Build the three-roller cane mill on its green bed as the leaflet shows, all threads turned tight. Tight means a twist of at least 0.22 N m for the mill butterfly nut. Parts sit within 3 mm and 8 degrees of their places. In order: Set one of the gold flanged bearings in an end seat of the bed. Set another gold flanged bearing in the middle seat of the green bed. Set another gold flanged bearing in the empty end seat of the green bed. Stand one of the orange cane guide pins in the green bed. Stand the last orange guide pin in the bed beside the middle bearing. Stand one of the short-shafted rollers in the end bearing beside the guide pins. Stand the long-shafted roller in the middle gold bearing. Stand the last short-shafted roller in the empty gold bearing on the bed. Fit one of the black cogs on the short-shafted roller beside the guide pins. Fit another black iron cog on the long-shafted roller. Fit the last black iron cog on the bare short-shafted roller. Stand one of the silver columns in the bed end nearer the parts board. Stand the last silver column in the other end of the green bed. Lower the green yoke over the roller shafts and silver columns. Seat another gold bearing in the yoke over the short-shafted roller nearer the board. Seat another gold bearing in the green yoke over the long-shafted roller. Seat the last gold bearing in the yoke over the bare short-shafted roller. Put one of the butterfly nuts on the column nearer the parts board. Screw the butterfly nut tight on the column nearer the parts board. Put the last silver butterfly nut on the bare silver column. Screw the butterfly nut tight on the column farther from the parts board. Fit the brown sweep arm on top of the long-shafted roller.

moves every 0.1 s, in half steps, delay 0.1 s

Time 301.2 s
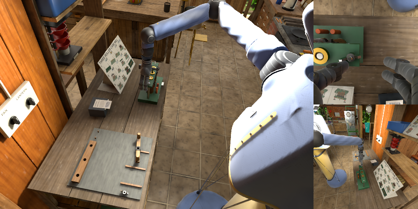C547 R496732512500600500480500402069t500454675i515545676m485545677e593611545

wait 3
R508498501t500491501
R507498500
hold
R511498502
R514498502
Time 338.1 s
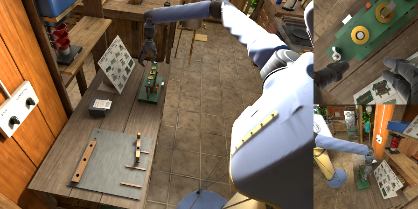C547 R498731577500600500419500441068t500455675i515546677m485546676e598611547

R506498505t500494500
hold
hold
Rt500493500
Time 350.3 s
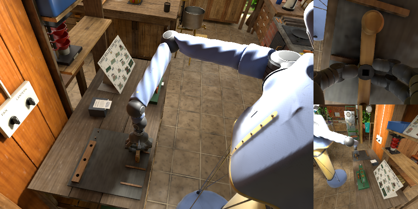C547 R489775411497600500400497498022t500476658i515520659m485520660e529642500

R503422508502502499500e503448515
R505408524500504500500e516436530
R509408540
R510414559502502499500
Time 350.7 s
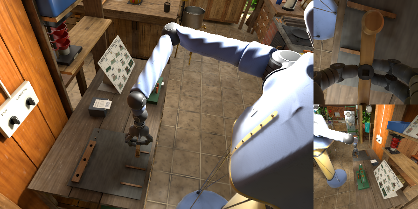C547 R489760413497600500400497500022t500476658i515520659m485520660e531632504

R511424571500504497500
R511434581
R512444587500502500500e568458562
R513452591502504499500
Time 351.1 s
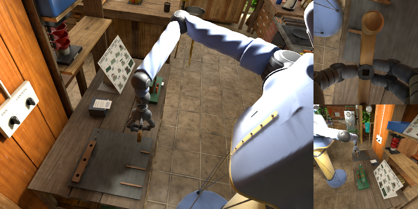C547 R491744429497600500400497502021t500476658i515520659m485520660e543621517

R513460594502504499500
R515468597e581480555
R516470599500504500500e581480553
R516474599e578486545
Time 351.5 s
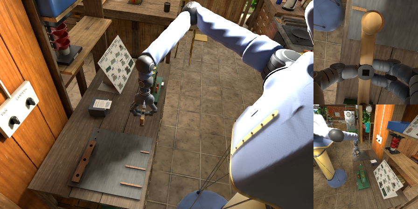C547 R494735450497600500400497504021t500476658i515520659m485520660e559614529

R513474598e575484540
R515480597502504499500
R512474600
R514478600502504499500
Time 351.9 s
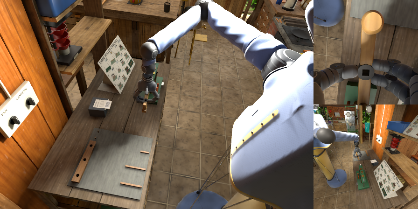C547 R497730472497600499400497506021t500476658i515520659m485520660e576610539

R514476600e571492528
R514476600501504502500e572490525
R516476599e565492520
R516474599503504500500
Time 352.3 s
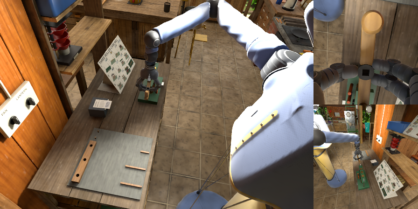C547 R500726494497600499400497509021t500476658i515520659m485520660e593609545

R516476599
R513474598502502499500
R513478598502504499500e541496510
R514478600e540490508
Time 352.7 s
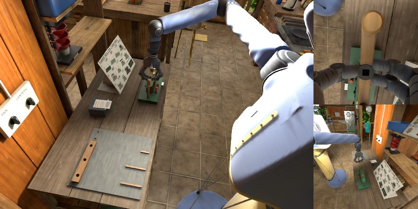C547 R503721517497600500401497511021t500476658i515520659m485520660e605608549

R515476597501502502500e532476504
R514478596503504500500e527480503
R512480590e517494503
R512496570502502499500e511502502
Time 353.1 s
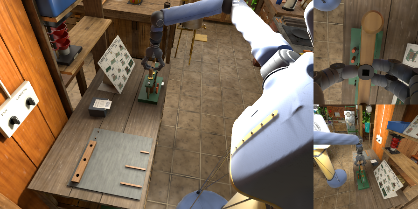C547 R506717539497600499401497513021t500476658i515520659m485520660e613604550

R509510547
R505518521
R502516503
R502510496
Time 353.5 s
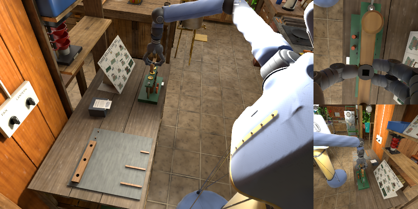C547 R508719551498600499401498514021t500476658i515520659m485520660e615604550

hold
hold
hold
hold
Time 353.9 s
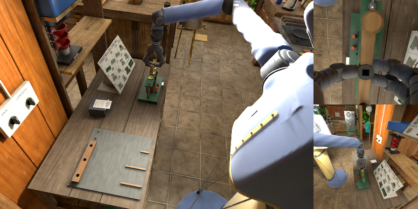C547 R508721551498600500401498514021t500476658i515520659m485520660e615605550

R499496496
hold
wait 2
R501496494
R498500494498502501500
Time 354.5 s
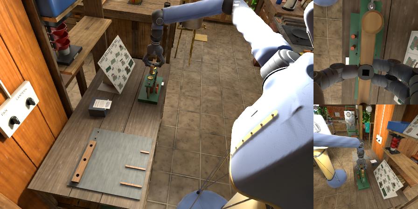C547 R508721551498600500401498514021t500476658i515520659m485520660e615605550

R498504494
R499506496
R500506497
R502506499
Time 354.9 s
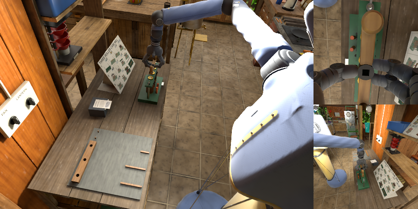C547 R507723550497600499401497515021t500476658i515520659m485520660e614606550

R503506498
R502506496
R502506496
R502506496
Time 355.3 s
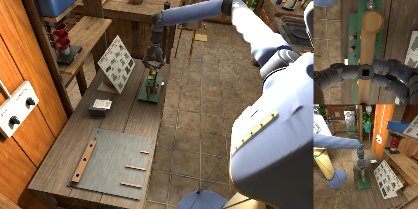C547 R507725550497600499401497515021t500476658i515520659m485520660e614607550

R500506497
R500506497
R502506496
R502506496
